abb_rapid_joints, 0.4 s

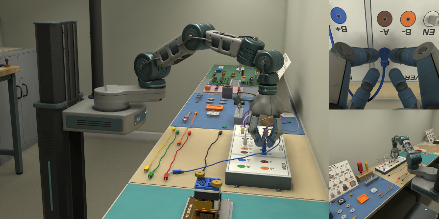R joints -22 52 53 56 0 70 -75, 659 -193 89, 0 0 -100, 70 71 0, 29, tips 0 -24 157, 24 0 157, 0 24 158, -24 0 158. Torso joints 556. Base. Camera 618 -1551 525, -21 95 -24, 98 22 1
MoveAbsJ [-22.4,52.4,53.3,56.4,0.1,70.1,-75.3], vmax, fine, tool0;
g_MoveTo 29.2;
Set_thumb [0.0,-24.0,157.5];
Set_index [23.5,0.0,157.0];
Set_middle [0.0,24.3,157.9];
Set_ring [-23.6,0.0,157.5];
Set_torso [556.4];
Set_base [0.0,0.0,0.0];

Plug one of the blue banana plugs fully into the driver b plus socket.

MoveAbsJ [-22.5,52.5,53.3,56.6,0.0,69.9,-75.3], vmax, fine, tool0;
g_MoveTo 16.3;
Set_thumb [0.0,-17.0,157.5];
Set_index [17.2,0.0,157.4];
Set_middle [0.0,16.1,157.5];
Set_ring [-16.7,0.0,157.5];
